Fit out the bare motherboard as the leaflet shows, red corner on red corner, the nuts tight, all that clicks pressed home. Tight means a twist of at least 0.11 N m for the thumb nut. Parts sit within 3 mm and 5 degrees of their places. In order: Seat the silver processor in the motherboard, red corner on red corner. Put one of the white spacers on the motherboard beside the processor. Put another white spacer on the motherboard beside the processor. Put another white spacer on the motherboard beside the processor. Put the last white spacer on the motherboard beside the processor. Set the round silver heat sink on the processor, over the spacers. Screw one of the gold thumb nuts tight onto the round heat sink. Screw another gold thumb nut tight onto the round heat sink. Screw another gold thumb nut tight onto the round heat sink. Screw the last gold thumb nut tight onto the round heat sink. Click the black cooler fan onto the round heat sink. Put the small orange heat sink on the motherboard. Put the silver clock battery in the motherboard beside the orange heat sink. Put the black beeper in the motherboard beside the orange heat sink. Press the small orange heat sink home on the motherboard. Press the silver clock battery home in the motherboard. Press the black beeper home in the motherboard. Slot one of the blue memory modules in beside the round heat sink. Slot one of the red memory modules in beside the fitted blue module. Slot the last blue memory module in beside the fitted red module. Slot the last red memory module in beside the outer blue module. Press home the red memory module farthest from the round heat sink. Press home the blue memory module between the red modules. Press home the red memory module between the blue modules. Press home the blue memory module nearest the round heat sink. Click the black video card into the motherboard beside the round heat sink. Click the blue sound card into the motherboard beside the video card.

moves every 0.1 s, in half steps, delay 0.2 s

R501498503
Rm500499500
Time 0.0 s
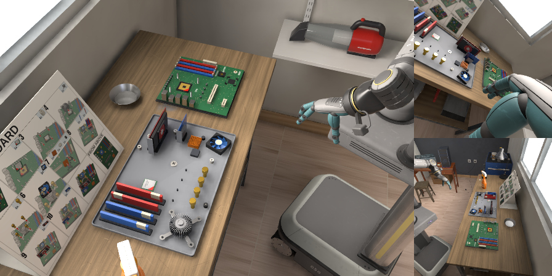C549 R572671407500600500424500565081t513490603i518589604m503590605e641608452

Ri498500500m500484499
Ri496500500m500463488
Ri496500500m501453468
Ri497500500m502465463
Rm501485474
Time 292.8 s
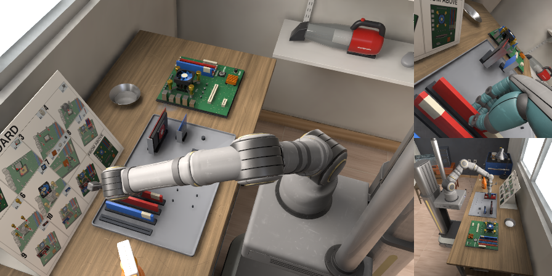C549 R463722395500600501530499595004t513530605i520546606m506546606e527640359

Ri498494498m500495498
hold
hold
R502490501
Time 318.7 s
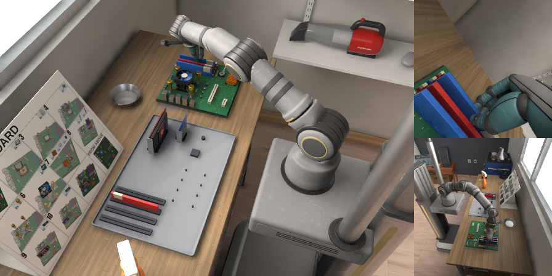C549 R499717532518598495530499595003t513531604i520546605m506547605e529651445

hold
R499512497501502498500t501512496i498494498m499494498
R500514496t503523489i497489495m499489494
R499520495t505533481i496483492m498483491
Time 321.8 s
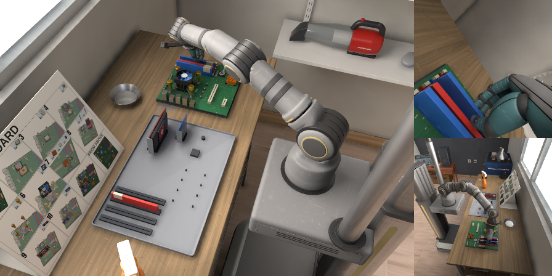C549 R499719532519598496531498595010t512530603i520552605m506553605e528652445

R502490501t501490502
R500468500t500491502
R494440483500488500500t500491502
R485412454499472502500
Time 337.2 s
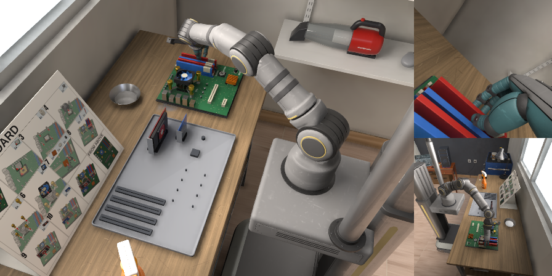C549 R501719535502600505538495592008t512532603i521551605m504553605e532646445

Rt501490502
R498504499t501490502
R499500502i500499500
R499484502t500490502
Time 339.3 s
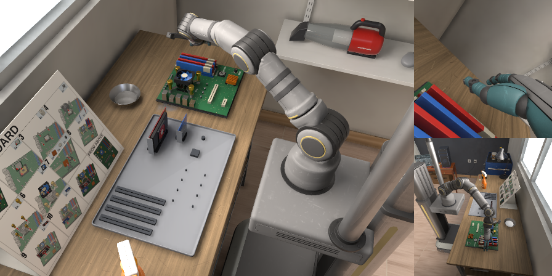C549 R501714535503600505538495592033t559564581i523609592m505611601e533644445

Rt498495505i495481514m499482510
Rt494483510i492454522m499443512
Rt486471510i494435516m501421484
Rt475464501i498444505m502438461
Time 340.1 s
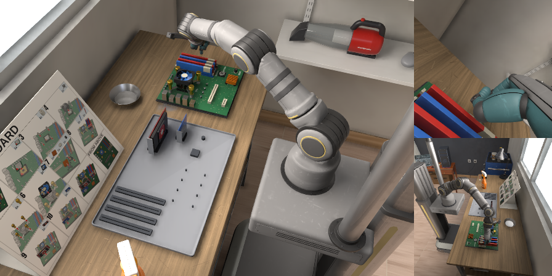C549 R501714535503600505538495592000t527548572i515545606m505538570e533644445

R500490500500494500500t499499497i500498499
R500470500500482500500t499499498
R500462500498458499500t499499498
R499466502498430499500i500499500
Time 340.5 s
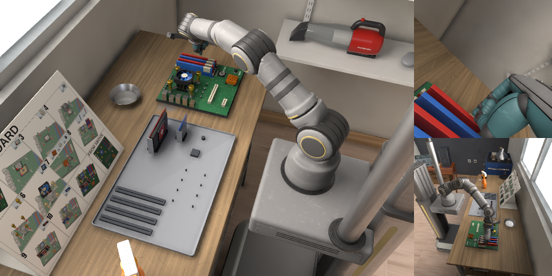C549 R501714535503600505538495592000t519538569i514541605m505537563e533644445

R499482502497406498500
R497492501496390500500i500499500
R496496500496384500500i500501500
R495496501496380500500i500501500
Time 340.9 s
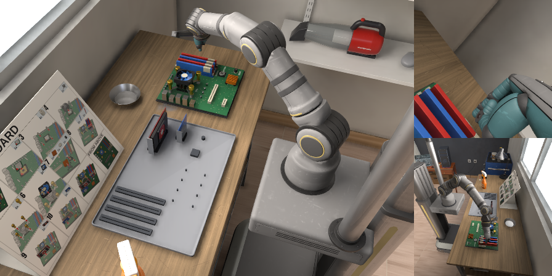C549 R501710536502600504510496599000t518537567i515540604m505537563e539637445

R493492503497380501500e636516584
R494490506497380501500
R496488507498384503500i500501501
R498488508497390505500
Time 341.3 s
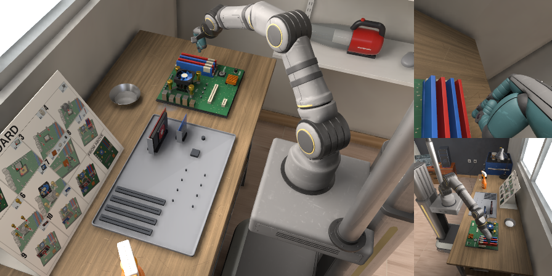C549 R500711535502600501451500587000t518537567i515538604m505537563e555634453

R500502507497408505500
R501520505497434505500i499501500
R503530502498460503500
R502526501
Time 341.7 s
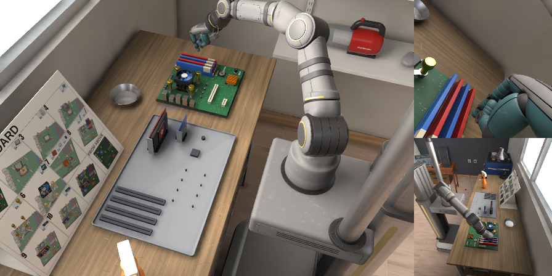C549 R499710536501600501412501547000t518537567i515539604m505537563e569644465

hold
R498506499500496500500
hold
hold
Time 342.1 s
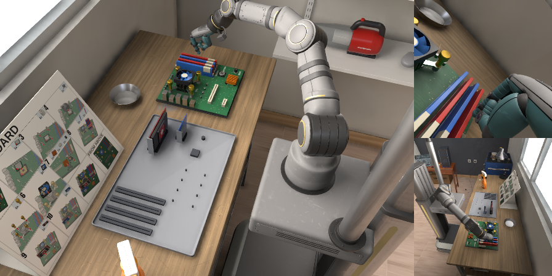C549 R500713536500600500405500531000t518537567i515540604m505537563e570651469

hold
R501508498
R501516498
R501526498
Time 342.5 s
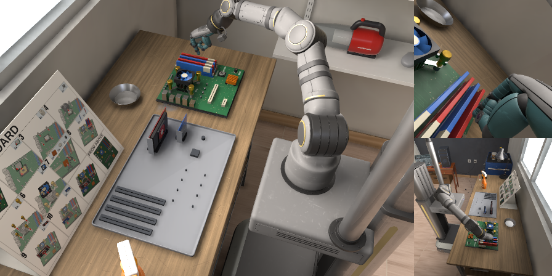C549 R499714536500600500405500530000t518537567i515540604m505537563e570651469

R499530497
R498532499
R501534498i499503501
R503534499
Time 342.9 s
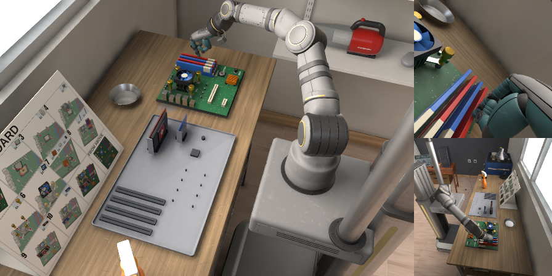C549 R499716536499600500405499530000t518537567i515539604m505537563e570652469

R504532500i499504502
R504520500
R504506500
R504494500
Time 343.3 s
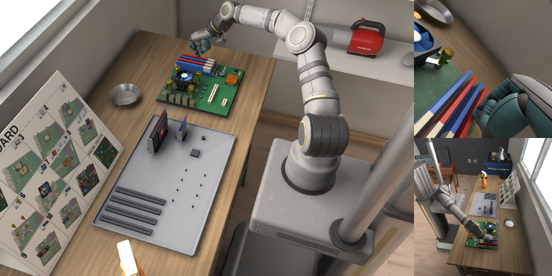C549 R499716536499600501405498530000t518537567i515537603m505537563e570653469

R502482497i499506502
R498482485
R491484472
R490498473i500499500
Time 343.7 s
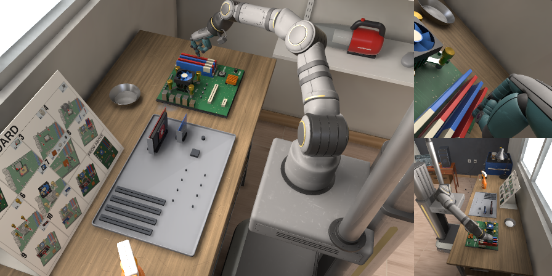C549 R500715536500600500405500530000t518537567i514541605m505537563e570652469

R492512482i500498499
R496522491
R498530496
R499530497
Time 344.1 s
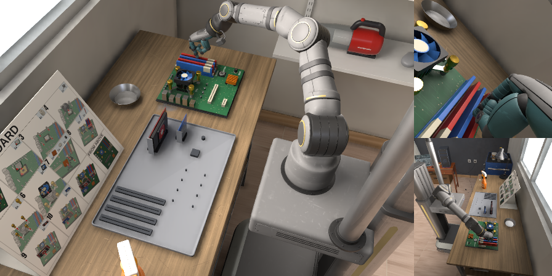C549 R498715532500600500405500530000t518537567i514540605m505537563e571649468

R502534501i499503501
R503534502
R504532500i499504502
R504520500
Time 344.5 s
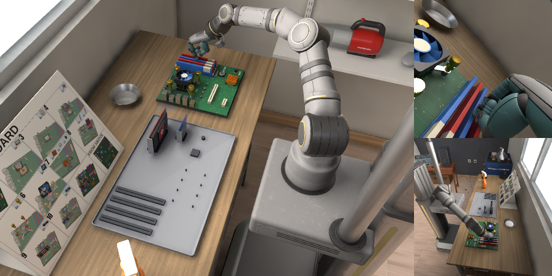C549 R498716532499600501405499530000t518537567i515538603m505537563e571649468

R506506501i499504502
R506494501i499505502
R503484499
R497482486i499504501
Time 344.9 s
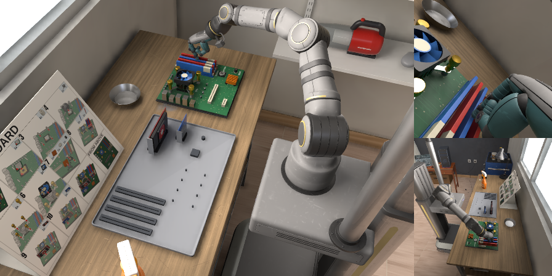C549 R498716532499600500405499530000t518537567i515538604m505537563e571649468

R490484473
R491498472i500499500
R495512481i500501500
R498524492i500501500
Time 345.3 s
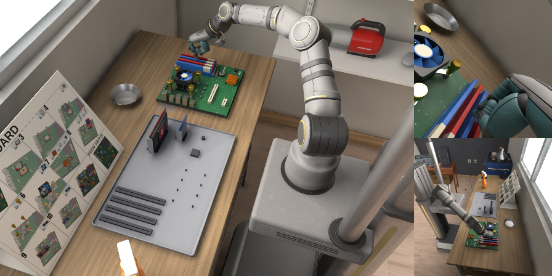C549 R498714530500600500405500530000t518537567i514540605m505537563e572647467

R499530497
R498530499i500499500
R501534498
R502534501
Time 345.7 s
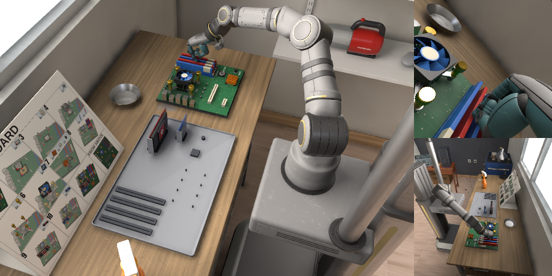C549 R497716528500600500405500530000t518537567i515539604m505537563e572646466

R504532500i499504501
R504520500
R504506500i499506502
R503492499i499508503
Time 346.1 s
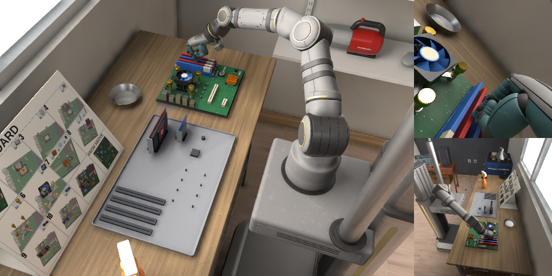C549 R496716528499600501405499530000t518536568i515536603m505537563e572647467

R502482497
R498482485i499505502e509486493
R490484473
R490498473i500498499
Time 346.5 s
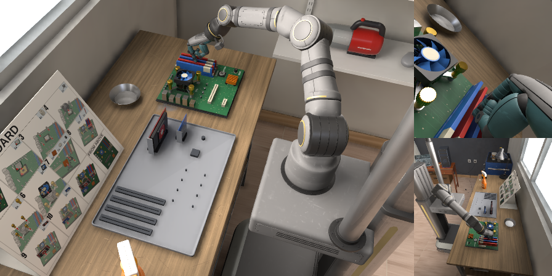C549 R497715528500600500405500530000t518537567i514542605m505537563e572646466

R492512482
R496524491
R499530497
R500532500
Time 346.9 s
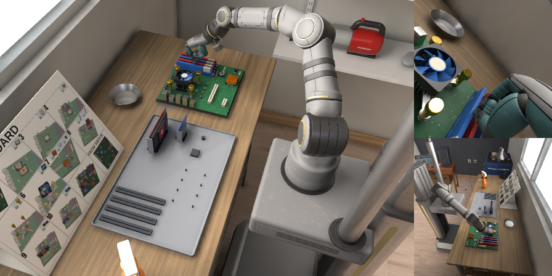C549 R496715524500600500405500530000t518537567i514541604m505537563e573644465

R503536499i499503501
hold
R504532500i499504502
R504520500
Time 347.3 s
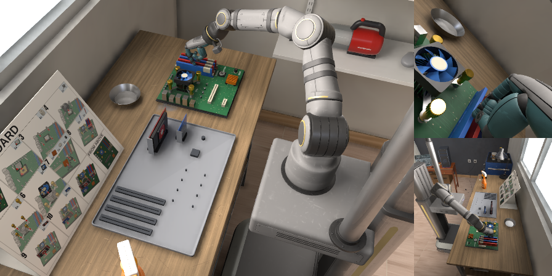C549 R495716524499600501405499530000t518537567i515538603m505537563e573645466

R504508500498498496500i499503501
R504494500i499504501
R504484500
R503482499i500502501
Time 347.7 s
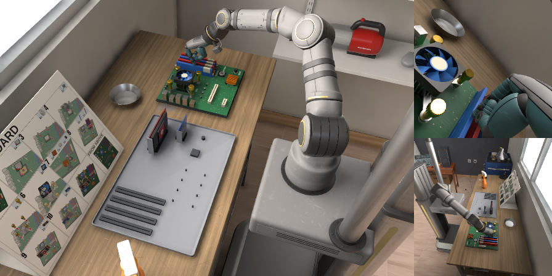C549 R495716524499600500405499530000t518537567i515538604m505537563e573645466

Ri500499500
R500490500i500499500
hold
hold
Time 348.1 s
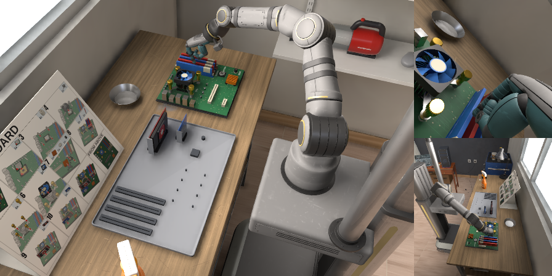C549 R496714524500600500404500530000t518537567i514540605m505537563e573644465

hold
R498476499
R498454499
R498440499
R500442500
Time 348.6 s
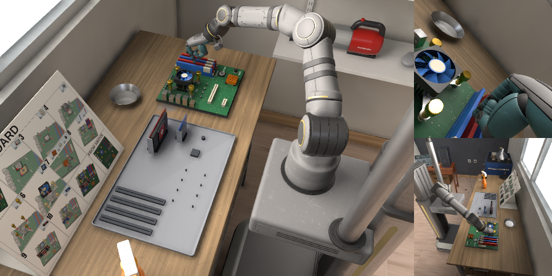C549 R496713524500600500404500529000t518537567i514540605m505537563e573643465

R500458500
hold
hold
hold
